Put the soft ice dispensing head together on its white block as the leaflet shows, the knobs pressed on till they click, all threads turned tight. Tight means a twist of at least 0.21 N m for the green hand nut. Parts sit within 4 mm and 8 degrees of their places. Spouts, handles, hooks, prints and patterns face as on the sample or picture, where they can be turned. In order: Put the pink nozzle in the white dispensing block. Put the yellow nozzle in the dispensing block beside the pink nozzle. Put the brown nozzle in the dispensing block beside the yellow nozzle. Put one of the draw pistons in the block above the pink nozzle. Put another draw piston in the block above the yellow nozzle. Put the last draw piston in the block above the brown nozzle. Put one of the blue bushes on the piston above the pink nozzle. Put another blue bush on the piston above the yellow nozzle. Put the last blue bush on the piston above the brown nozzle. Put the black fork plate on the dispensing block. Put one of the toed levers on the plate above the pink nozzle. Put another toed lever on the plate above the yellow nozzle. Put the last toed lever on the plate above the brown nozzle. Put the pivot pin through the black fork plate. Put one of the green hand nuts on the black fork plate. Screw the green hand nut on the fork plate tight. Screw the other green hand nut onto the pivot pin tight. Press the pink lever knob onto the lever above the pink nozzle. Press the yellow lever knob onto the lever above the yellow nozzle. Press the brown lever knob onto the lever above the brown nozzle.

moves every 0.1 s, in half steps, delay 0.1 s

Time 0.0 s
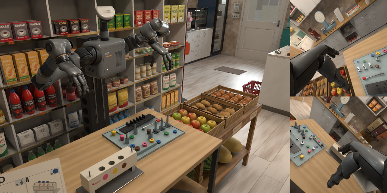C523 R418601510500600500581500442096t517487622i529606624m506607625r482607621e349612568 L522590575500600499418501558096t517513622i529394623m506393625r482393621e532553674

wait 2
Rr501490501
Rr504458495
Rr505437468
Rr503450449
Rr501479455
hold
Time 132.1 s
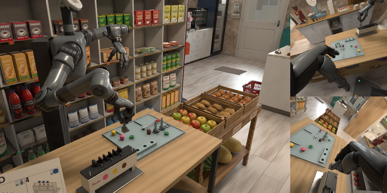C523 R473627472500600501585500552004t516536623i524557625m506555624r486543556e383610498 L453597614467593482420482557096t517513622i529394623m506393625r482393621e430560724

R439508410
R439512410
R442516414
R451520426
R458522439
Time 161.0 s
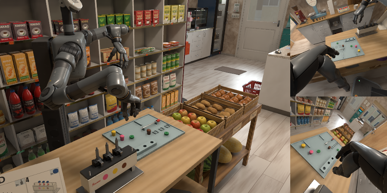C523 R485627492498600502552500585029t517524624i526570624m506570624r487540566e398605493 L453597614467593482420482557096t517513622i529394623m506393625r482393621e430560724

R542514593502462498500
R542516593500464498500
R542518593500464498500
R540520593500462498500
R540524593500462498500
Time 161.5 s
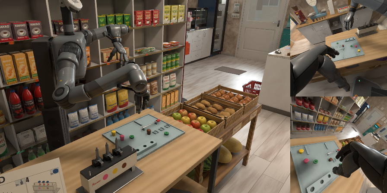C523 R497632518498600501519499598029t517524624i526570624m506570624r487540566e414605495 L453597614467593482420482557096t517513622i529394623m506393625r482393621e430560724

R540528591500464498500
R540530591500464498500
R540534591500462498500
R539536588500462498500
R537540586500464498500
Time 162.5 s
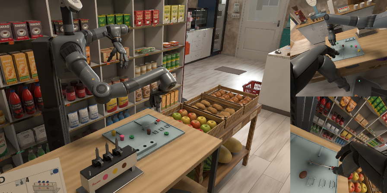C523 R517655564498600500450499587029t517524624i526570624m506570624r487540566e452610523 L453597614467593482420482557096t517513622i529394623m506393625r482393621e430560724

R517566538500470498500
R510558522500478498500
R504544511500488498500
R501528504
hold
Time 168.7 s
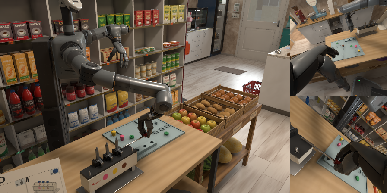C523 R501654489503600494431507572012t517533623i525562624m506562624r487542557e439578496 L453597614467593482420482557096t517513622i529394623m506393625r482393621e430560724

R492498490
R493498493
R493498493
R491500492
R493500495
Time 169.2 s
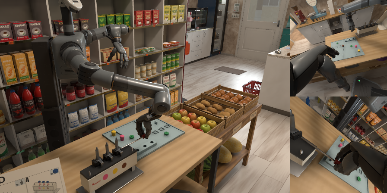C523 R499654486503600494431507572012t517533623i525562624m506562624r487542557e438577495 L453597614467593482420482557096t517513622i529394623m506393625r482393621e430560724

R495500495
R495498495
R495498495
R494500497
R494500497
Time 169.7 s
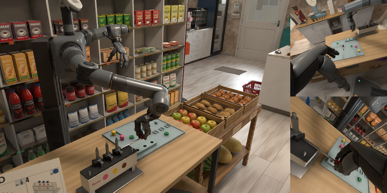C523 R498654485503600494431507572012t517533623i525562624m506562624r487542557e436577495 L453597614467593482420482557096t517513622i529394623m506393625r482393621e430560724

R495500495
R493498493
R491498492
R491500492
R491500492
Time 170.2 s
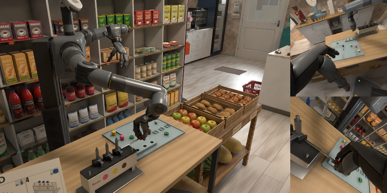C523 R496654483503600494431507572012t517533623i525562624m506562624r487542557e435576494 L453597614467593482420482557096t517513622i529394623m506393625r482393621e430560724

R491500492
R491500492
R491500492
R491498492
R491498492
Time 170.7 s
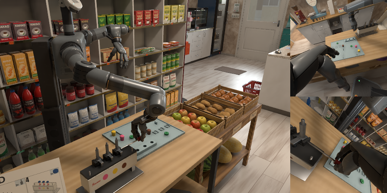C523 R494654481503600494430507572012t517533623i525562624m506562624r487542557e434575493 L453597614467593482420482557096t517513622i529394623m506393625r482393621e430560724

R491498492
R491500492
R493500493
R491500494
R491500492
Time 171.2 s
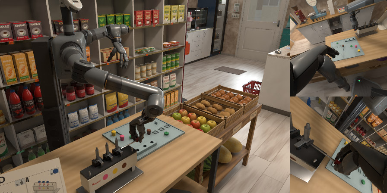C523 R492654479503600494430507572012t517533623i525562624m506562624r487542557e432574492 L453597614467593482420482557096t517513622i529394623m506393625r482393621e430560724

R491498492
R491498492
R491498492
R491500492
R491500492
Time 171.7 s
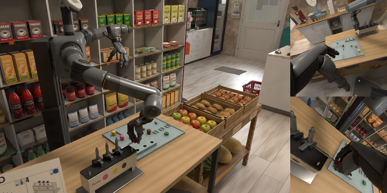C523 R489654477503600494431507572012t517533623i525562624m506562624r487542557e431573492 L453597614467593482420482557096t517513622i529394623m506393625r482393621e430560724

R491500492
R491500492
R491498492
R493498493
R493498493
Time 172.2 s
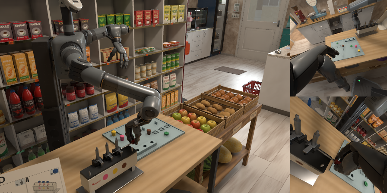C523 R487654475503600494430507572012t517533623i525562624m506562624r487542557e430572491 L453597614467593482420482557096t517513622i529394623m506393625r482393621e430560724

R491500492
R491500492e500488498
R491500492e498490498
R491498492
R491500492
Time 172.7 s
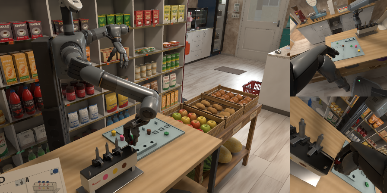C523 R485654473503600494430507572012t517533623i525562624m506562624r487542557e429570491 L453597614467593482420482557096t517513622i529394623m506393625r482393621e430560724

R491500492
R491500492
R491498492
R491498492
R491498494
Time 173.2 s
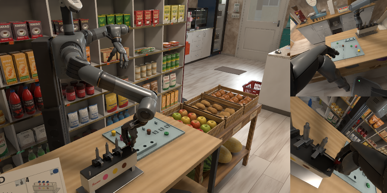C523 R483654470503600494430507572012t517533623i525562624m506562624r487542557e428570490 L453597614467593482420482557096t517513622i529394623m506393625r482393621e430560724

R491500494
R491500492
R491500492
R491498492
R491498492
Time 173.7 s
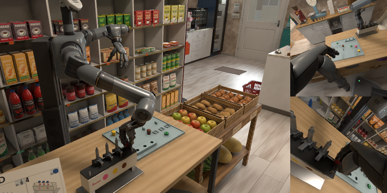C523 R480654468503600494430507571012t517533623i525562624m506562624r487542557e427569490 L453597614467593482420482557096t517513622i529394623m506393625r482393621e430560724

R491500492t504524491i499488496r500501499
R491500492
R491500492
R491500492
R491498492
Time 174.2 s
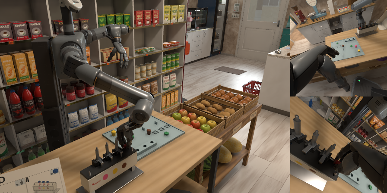C523 R478654466503600494430507571012t517533623i525562624m506562624r486543556e426568490 L453597614467593482420482557096t517513622i529394623m506393625r482393621e430560724

R491498492
R491498492
R491500492
R491500492
R491500492
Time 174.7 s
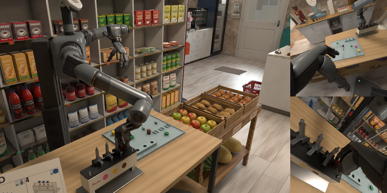C523 R476654464503600494430507571012t517533623i525562624m506562624r486543556e425567489 L453597614467593482420482557096t517513622i529394623m506393625r482393621e430560724

R491498494
R493498495
R495500495
R495500495
hold
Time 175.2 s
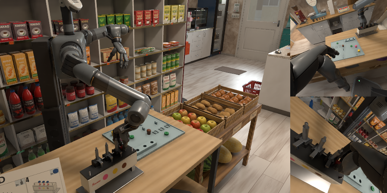C523 R474653463503600494430507571012t517533623i525562624m506562624r486543556e424567489 L453597614467593482420482557096t517513622i529394623m506393625r482393621e430560724

hold
R496500497
hold
Rt503518494i499491497m500490496
R500500500t501506498i500497499m500497499
R503496505500500500500t500499500i500501500m500501500
R508480510500502500500t500499500i500502500
R514462521500508500500t500499500i500502500m500502500
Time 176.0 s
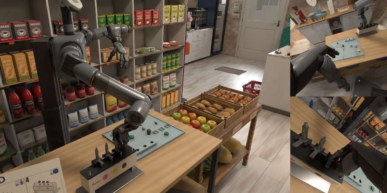C523 R474653463503600494431506572016t517531624i525563624m506563625r486543556e424566489 L453597614467593482420482557096t517513622i529394623m506393625r482393621e430560724

R531456542500518498500t500498500i500502500m500502500
R549462566502528498500t500497500i500503500m500503500r500498504
R559474578502532500500t500492500i501508500m500508500r500499505
R564486585502534500500t500491500i501508500m500508500r500499505
R566496585504534501500r500499506
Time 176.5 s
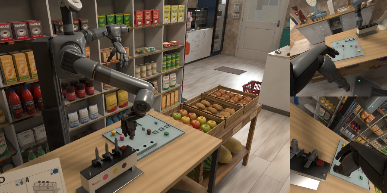C523 R486644478503600494448506585027t517526624i526569624m506569624r487542560e425563490 L453597614467593482420482557096t517513622i529394623m506393625r482393621e430560724

R564502585504534499500
R564506585502534498500m500501500r500499504
R562510584502534500500e523516510
R562516584502534500500
R564520583502534498500
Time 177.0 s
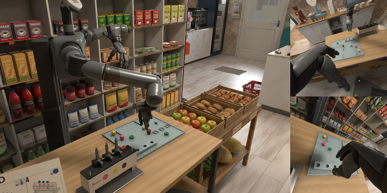C523 R505646503501600496480504598036t516521623i526573624m506573624r487540566e432569492 L453597614467593482420482557096t517513622i529394623m506393625r482393621e430560724

R563526581502534498500
R561530580502534498500
R559536580502534498500
R557544578502534498500
R554552571502534498500
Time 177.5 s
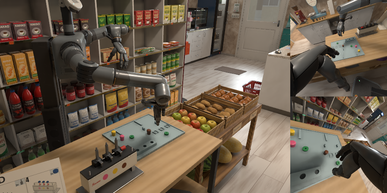C523 R520654523500600497509503600036t516521623i526573624m506573624r487540566e440578497 L453597614467593482420482557096t517513622i529394623m506393625r482393621e430560724

R550558562502532500500e528532525
R538562548502528500500 Le498494502
R526560533502524498500
R513552517500516498500
R503538505498508498500
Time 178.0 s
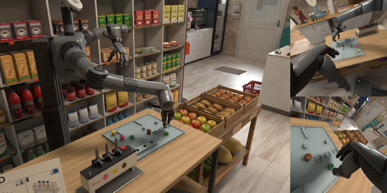C523 R531669537499600500534500594036t516521624i526573624m506573624r487540566e446587503 L453597614467593482420482557096t517513622i529394623m506393625r482393621e430559724

R500520500500504498500
hold
hold
hold
Re498506500
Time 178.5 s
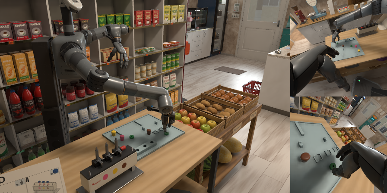C523 R531673537500600500537500593036t516521624i526573624m506573624r487540566e446588503 L453597614467593482420482557096t517513622i529394623m506393625r482393621e430559724

Re489528502
Re483542503
R500500500e482548507
Re484550511
Re485552516
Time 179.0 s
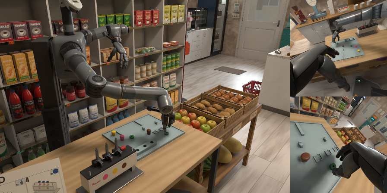C523 R531673537500600500537500593036t516521624i526573624m506573624r487540566e442599505 L453597614467593482420482557096t517513622i529394623m506393625r482393621e430559724

Re486552520
R500500500e487552524
Re490552531
Re492552535
R500500500e495546538
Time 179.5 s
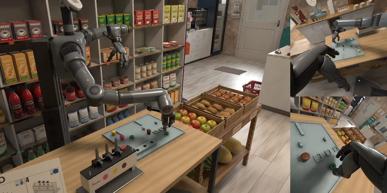C523 R531673537499600500537500593036t516521624i526573624m506573624r487540566e439613512 L453597614467593482420482557096t517513622i529394623m506393625r482393621e430559724

Re497528526
hold
hold
R500500498498508500500
R500500498500516500500
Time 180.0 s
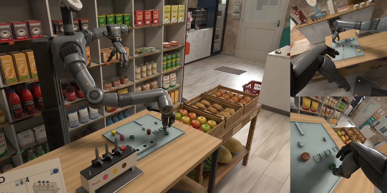C523 R531673537499600499541501591036t516521624i526573624m506573624r487540566e438616515 L453597614467593482420482557096t517513622i529394623m506393625r482393621e430559724

R500502500500520500500
R500502502500522500500
R500502500500518500500
R500502500500512500500
R500500502500506500500
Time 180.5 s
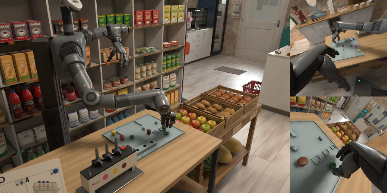C523 R531673537499600500554501584036t516521624i526573624m506573624r487540566e434618514 L453597614467593482420482557096t517513622i529394623m506393625r482393621e430559724

hold
R500500500
hold
R500502500
R502512500502502500500
R504524503
R504532503
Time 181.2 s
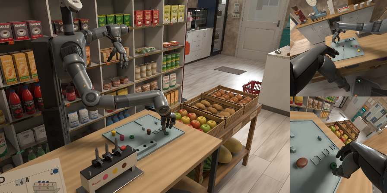C523 R532676537499600501555500583036t516521624i526573624m506573624r487540566e434619515 L453597614467593482420482557096t517513622i529394623m506393625r482393621e430559724

R502534500
R500530500
R500522500t500503500i500498500m500497500
R500512500t500505500i500496500m500495500
R498506500t500505500m500495500
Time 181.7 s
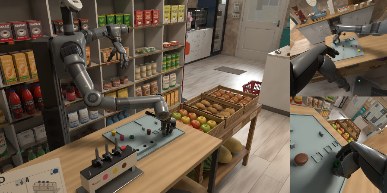C523 R532682537499600500555500583033t517521624i526571624m506570624r487540566e435620517 L453597614467593482420482557096t517513622i529394623m506393625r482393621e430559724

R500506500502500500500t500505500i500496500m500495500
Rt500505500i500496500m500495500
Rt500506500i500496500m500495500
R500508502t500506500i500496500m500495500
Rt500507499i500496500m500495500
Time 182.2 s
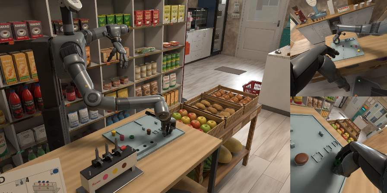C523 R532682537499600501555500583023t516524624i525565624m506563625r487540566e435620517 L453597614467593482420482557096t517513622i529394623m506393625r482393621e430559724

Rt500502499i500498500m500499500
Rt501510498m500498499
Rt502518495i500495498m500494497r500500497
Rt503524493i499492497m500492496
Rr500500497
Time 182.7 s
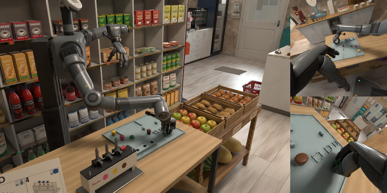C523 R532682537499600501555500583019t517527623i525564624m506562624r487540564e435620517 L453597614467593482420482557096t517513622i529394623m506393625r482393621e430559724

Rt502521494m500491496r500500497
Ri499491497r500500497
Rr500500497
R500502502
R500484500r500501497
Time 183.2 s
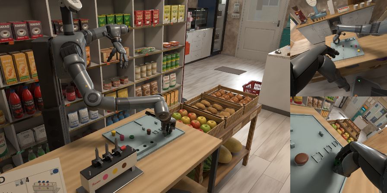C523 R532682537499600501555500583019t516527623i525564624m506562624r487540560e435620517 L453597614467593482420482557096t517513622i529394623m506393625r482393621e430559724

R498458498500502500500
R492426490500506500500
R481408480500510500500r500501499
R472408464500514500500
R464414453500516500500
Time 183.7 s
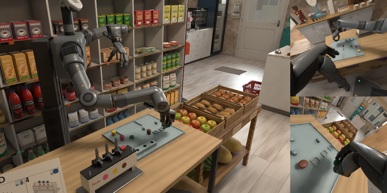C523 R528661532499600500562500578019t516527623i525564624m506562624r487542557e429617509 L453597615467593482420482557096t517513622i529394623m506393625r482393621e430559724

R456424441500516502500
R451434434500516502500
R448442429500516502500
R444448427500516502500
R441454424500516500500
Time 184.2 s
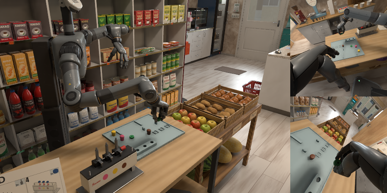C523 R515646515499600500573501569019t516527623i525564624m506562624r487542557e413612499 L453597614467593482420482557096t517513622i529394623m506393625r482393621e430559724

R441460420500516500500
R440464418500516502500
R440468418500516502500t503520495r500501499
R439472420500516502500
R438474417500516502500
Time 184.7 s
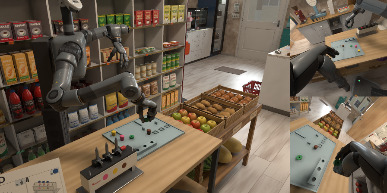C523 R499636493499600500582501557019t516528624i525564624m506562624r486543556e397609495 L453597614467593482420482557096t517513622i529394623m506393625r482393621e430559724

R438478416500516500500
R438482416500516500500
R436484415500516502500
R436484415498516502500
R436488415498516502500
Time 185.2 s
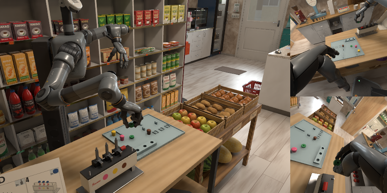C523 R481630470499600500590501543019t517528624i525564624m506562624r486543556e386607495 L453597614467593482420482557096t517513622i529394623m506393625r482393621e430559724

R438490416500516502500
R438492416500516500500
R437494413498516500500
R437498413498516500500
R436502415498516502500
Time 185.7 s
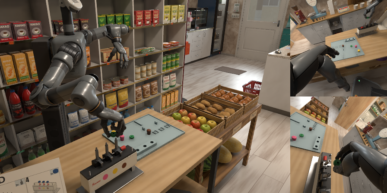C523 R464628447499600500596501529019t517528624i525564624m506562624r486543556e380605495 L453597614467593482420482557096t517513622i529394623m506393625r482393621e430559724

R436506415500516502500
R438510416500516500500
R441524420498514500500
R449540432498512502500
R469556460498508502500
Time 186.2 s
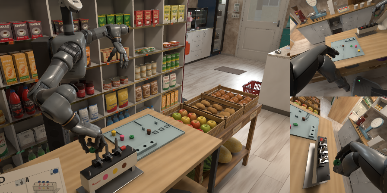C523 R447635424499600500599501515019t517528624i525564624m506562624r486543556e381601493 L453597614467593482420482557096t517513622i529394623m506393625r482393621e430559724

R490564486
R500556500
R502538502
R502520502
hold
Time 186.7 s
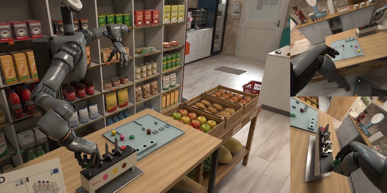C523 R446646424499600499599502515019t517528624i525565624m506562624r486543556e382605495 L453597614467593482420482557096t517513622i529394623m506393625r482393621e430559724

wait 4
R500498500
hold
hold
hold
R500502500
R500506498502500498500
R499508496
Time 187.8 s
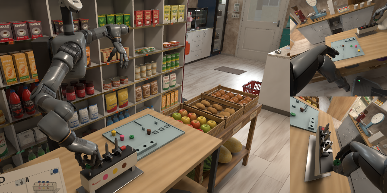C523 R446647424499600500599501515019t517528624i525565624m506562624r486543556e382605495 L453597614467593482420482557096t517513622i529394623m506393625r482393621e430559724

R498506498
R500506500
R500508500
R500510500
R500510500
